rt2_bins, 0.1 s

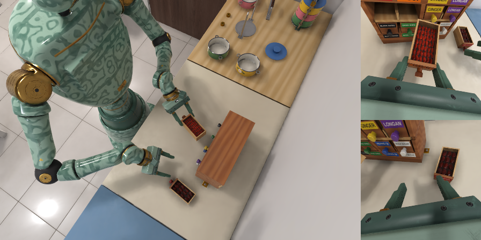R 511 -194 92, 68 24 -69, 33 -94 0, 72. L 471 24 127, 70 -27 -66, -36 -93 -1, 56. Base. Camera 656 -298 1090, -20 30 -93, 86 51 -2

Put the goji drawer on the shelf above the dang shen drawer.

0 133 120 124 128 128 109 89 134 129 129 127 128 147 150 128 128 128
